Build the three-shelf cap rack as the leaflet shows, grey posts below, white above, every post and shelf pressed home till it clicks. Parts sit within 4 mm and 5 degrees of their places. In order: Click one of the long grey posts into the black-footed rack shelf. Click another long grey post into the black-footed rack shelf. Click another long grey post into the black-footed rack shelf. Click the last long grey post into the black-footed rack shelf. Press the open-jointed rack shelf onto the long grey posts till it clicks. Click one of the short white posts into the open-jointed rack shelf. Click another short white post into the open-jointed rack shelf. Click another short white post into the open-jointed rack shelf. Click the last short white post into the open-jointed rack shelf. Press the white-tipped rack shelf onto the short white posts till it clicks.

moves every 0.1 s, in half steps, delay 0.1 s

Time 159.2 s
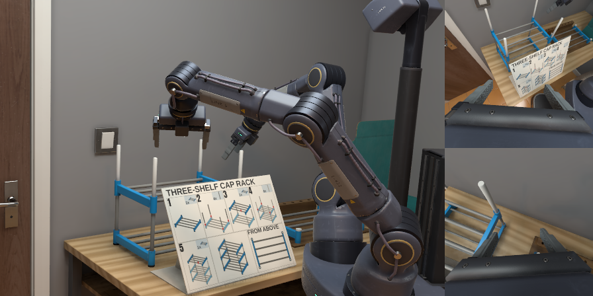C510 R520600781454583531539488591090e583520701 L481564629495576565600500508110e552534554

R591558516497466479500
R592558517499466477500
R592558517500466478500
R595558517499466477500
R592556517497466479500
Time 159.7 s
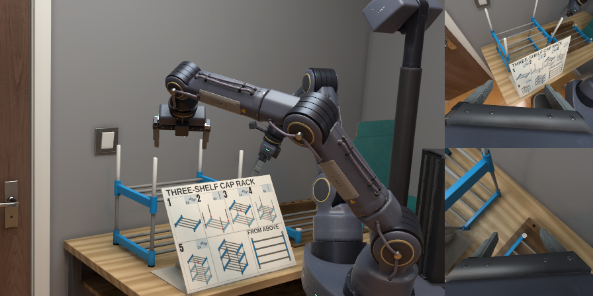C510 R543615786464592517507485599090e579525710 L481564629495576565600500508110e552534554

R595558517497466479500
R594558518499466480500
R594558518500466478500
R592556517500468478500
R595556517499468477500
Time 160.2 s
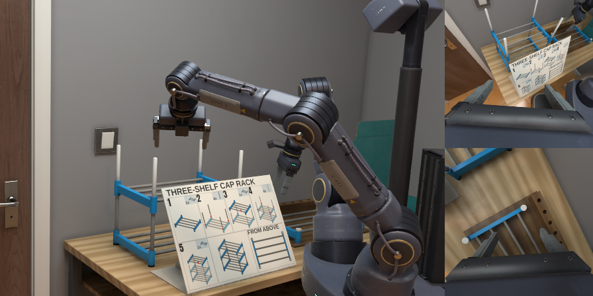C510 R567631791479598506474489596090e578534722 L481564629495576565600500508110e552534554

R594556518497468479500
R591554519499468480500
R585552517499470480500
R573542514500474483500
R549526509500482490500
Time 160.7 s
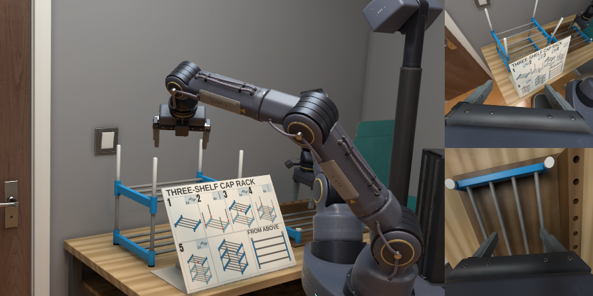C510 R591646796496600500446498584090e580544732 L481564629495576565600500508110e552534554

R528514505501490496500
hold
R503500499501500498500
hold
hold
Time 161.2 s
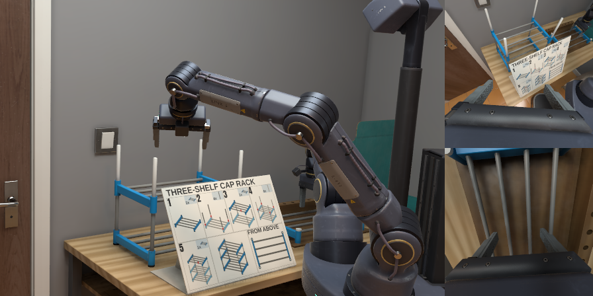C510 R595649797500600500441500581090e581546734 L481564629495576565600500508110e552534554

R501510498
R501526498
R502548497
R502560497
R499556497
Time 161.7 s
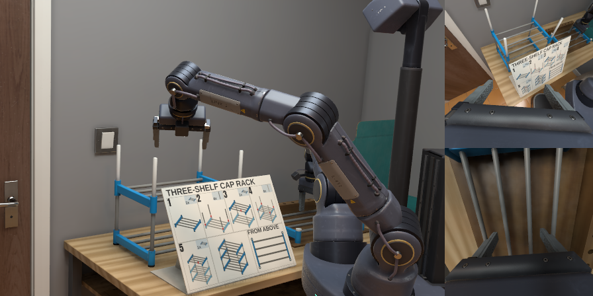C510 R595656797500600500441500581090e581551737 L481564629495576565600500508110e552534554

R501538498
R503516499
hold
R501498498
hold
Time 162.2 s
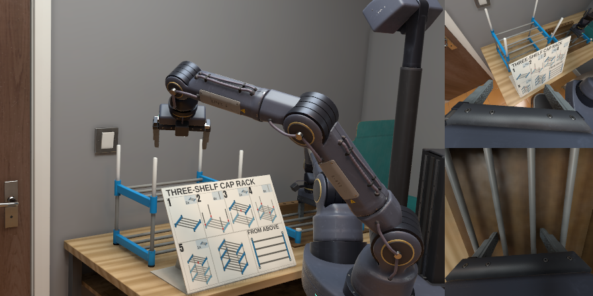C510 R595663797500600500441500581090e581553739 L481564629495576565600500508110e552534554

R501498498500500500460
R503498499500500500460
R503498499500500500460
hold
R502498497500500500460
R501498498500500500460
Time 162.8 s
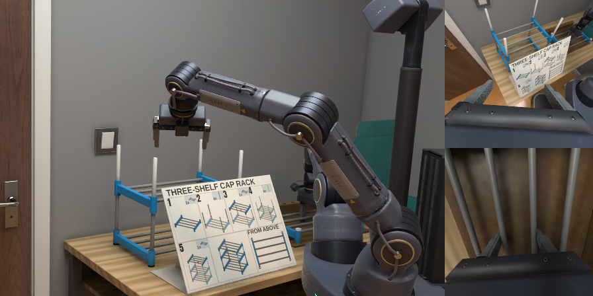C510 R595663797500600500441500581068e581554739 L481564629495576565600500508110e552534554

R501496498500500500490
R501486498500500500490
R502468497500500500490
R504438498
R503412499
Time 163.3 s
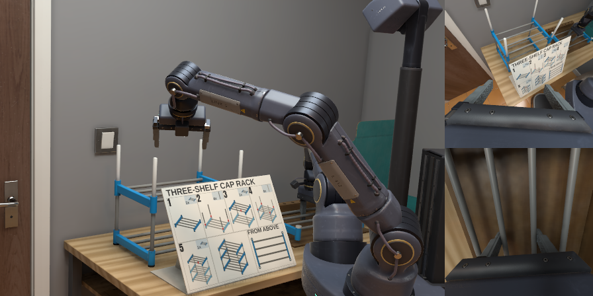C510 R595657797500600500441500581068e581550737 L481564629495576565600500508110e552534554

R501394498
R501386498
R501384498
R503386499
R503386499
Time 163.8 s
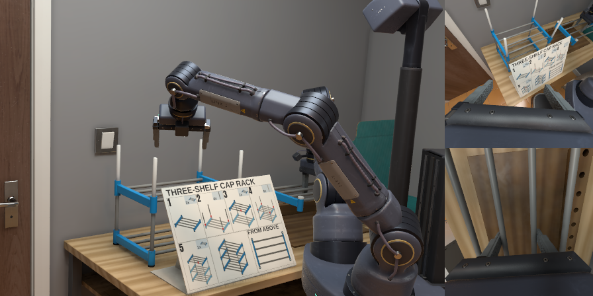C510 R595629797500600500441500581068e582538727 L481564629495576565600500508110e552534554

R503384499
R501386496
R499388494
R493388493
R482392488
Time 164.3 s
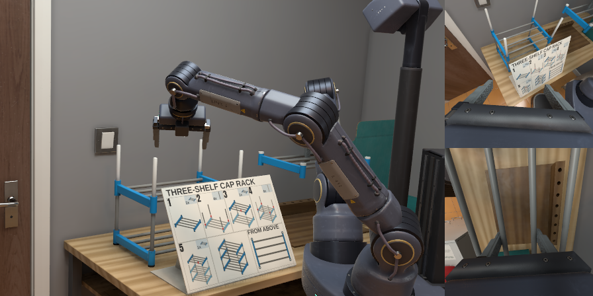C510 R594599796500600500441500581068e583531719 L481564629495576565600500508110e552534554

R464400478
R449408468
R433428459
R423446453
R412464447499498502500
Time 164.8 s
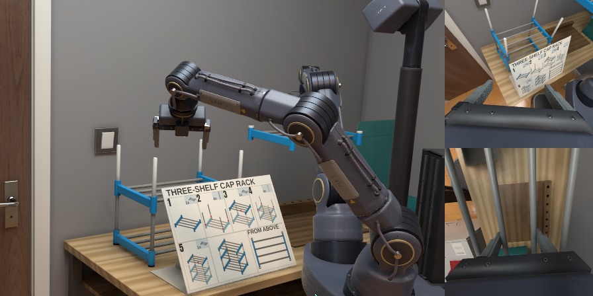C510 R579578788501600500441500581068e582525710 L481564629495576565600500508110e552534554

R407478444
R406490443
R407496444
R405498445
R404498442499498502500
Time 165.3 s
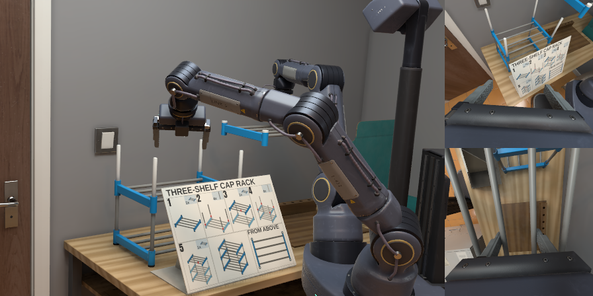C510 R554575774501600500441500580068e584520701 L481564629495576565600500508110e552534554

R404498442
R406498443
R403498443500498500500
R406498443
R407496444
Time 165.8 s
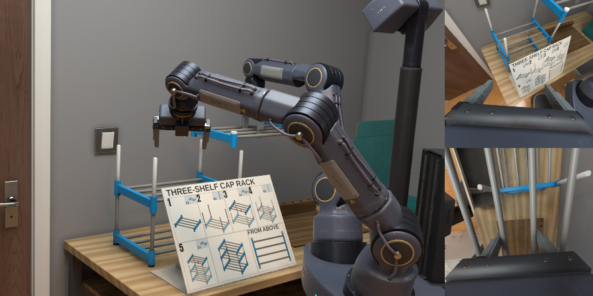C510 R528576759501600500440500580068e581521702 L481564629495576565600500508110e552533554

R406496443501498503500
R406496443
R406498443499498502500
R406498443
R404498442
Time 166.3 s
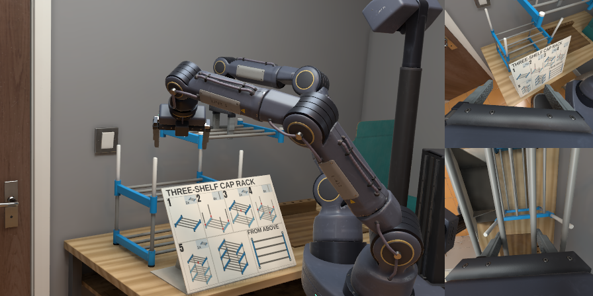C510 R503575745501600500439500579068e569525705 L481564629495576565600500508110e552533554

R406498443
R407498444
R409498445
R422498451502498501500
R446504466
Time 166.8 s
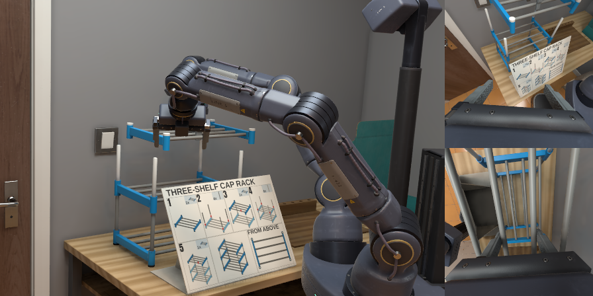C510 R478576731501600500439500579068e550533704 L481564629495576565600500508110e552533554

R470510480
R491508492499500502500
hold
hold
hold
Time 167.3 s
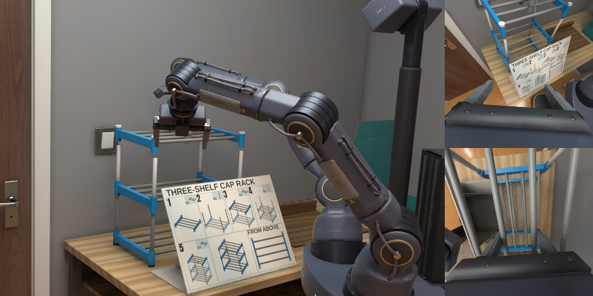C510 R474578729500600500438500579068e546535703 L481564629495576565600500508110e552533554

R506506499
R508516498500498500500
R508520498
R504518498
R502522497
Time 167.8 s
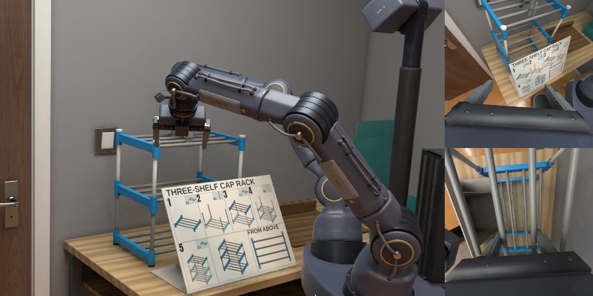C510 R474582729500600500438500578068e548535703 L481564629495576565600500508110e552533554

R502528497e502504511
R504528498
R504526498
R503526499
R503534499
